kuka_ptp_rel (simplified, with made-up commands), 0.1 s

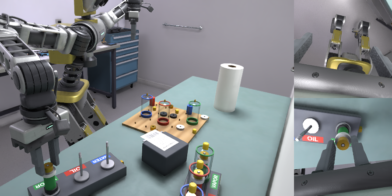R joints 65 122 -83 75 -74 80 161, 103 -709 115, 0 0 -100, -48 -88 0, 30. L joints 125 40 -82 127 -50 97 -89, 255 115 287, 0 0 -100, 0 -100 0, 110. Torso joints 379. Base. Camera 311 -1145 476, 2 92 -39, 100 0 5

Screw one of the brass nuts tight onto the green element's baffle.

R: PTP_REL {A1 0.29, A2 0.01, A3 -0.02, A4 0.05, A5 -0.24, A6 0.19, A7 -11.05}
